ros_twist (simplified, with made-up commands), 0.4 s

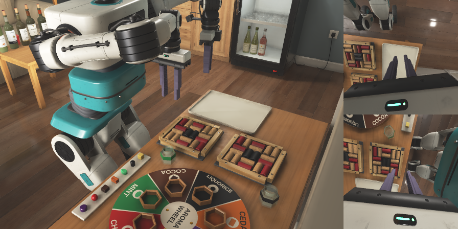R 278 30 163, 0 0 -100, -100 8 0, 40. L 320 280 168, 0 0 -100, -14 99 0, 23. Base. Camera 688 -773 668, -38 75 -55, 89 45 -1

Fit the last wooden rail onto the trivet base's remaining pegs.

finished: true
